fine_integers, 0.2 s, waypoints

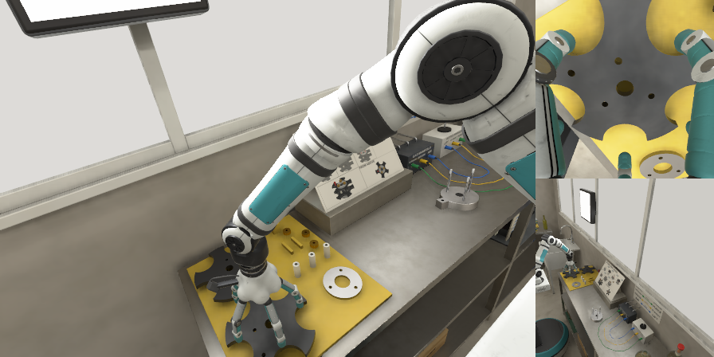R 500 299 910, 0 0 -100, 19 -98 0, 150, tips 0 -83 147, 79 -26 147, 49 67 146, -49 67 147, -79 -26 147. Base. Camera 105 424 1489, 78 -39 -48, -52 -84 -16
50013,29854,91027,-31249,-3040,-20,15040,0,-8308,14666,7936,-2576,14689,4896,6745,14638,-4884,6732,14652,-7876,-2600,14689,0,0,0

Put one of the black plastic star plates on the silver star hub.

49900,29817,89019,-31326,-3047,80,15065,0,-8299,14670,7924,-2583,14697,4864,6731,14718,-4869,6726,14731,-7835,-2518,14690,-5,-14,0
